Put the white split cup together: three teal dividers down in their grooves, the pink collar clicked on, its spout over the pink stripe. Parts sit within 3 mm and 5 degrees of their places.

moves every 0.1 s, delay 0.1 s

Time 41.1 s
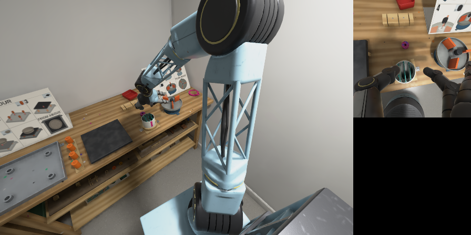C545 R457645424485587546588491546057t500458676i530623658m500538678r470623659e530515324

hold
Rm500501500
Rt500493503i500496504m500508502r500497502
Rt500477505i500485512m500522504r500489509
Rt500461502i500474517m500539502r500477515
Rt500458498i500474516m500540499r500479513
Ri500479511m500526497
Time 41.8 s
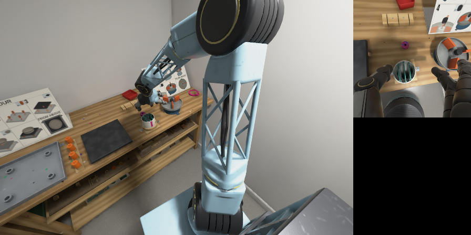C545 R457645424485587546588491546114t500431681i530606670m500569682r470607671e530514324

Rt500484496m500515496r500488505
Rt500493497m500506498
hold
Rt500497499
B509500500
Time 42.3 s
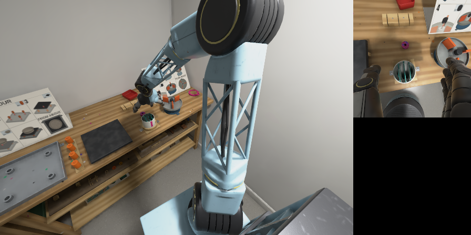C545 R457645424485587546588491546152t500409676i530591678m500590678r470591678e530514324

B524500500
B540500500
B545500500
B541500500
B527500500
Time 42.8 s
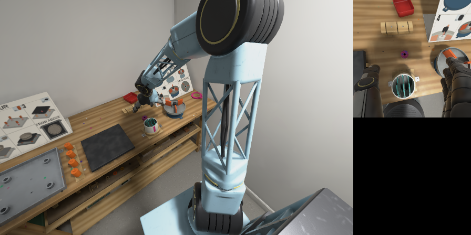C545 R457645424485587546588491546152t500407676i530591678m500590678r470591678e531514322

hold
hold
hold
hold
hold
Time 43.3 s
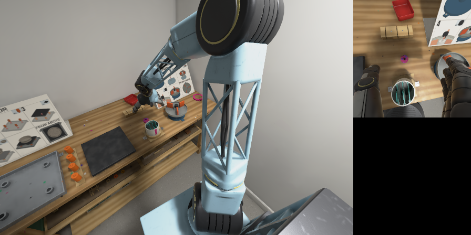C545 R457645424485587546588491546152t500407676i530591678m500590678r470591678e530514324

hold
hold
hold
R510502509499507499500t500503500i500497500m500497500r500497500
R520503519498516499500t500507500i500493500m500493500r500493500
R530505529496527499500t500510500i500491500m500491500r500491500
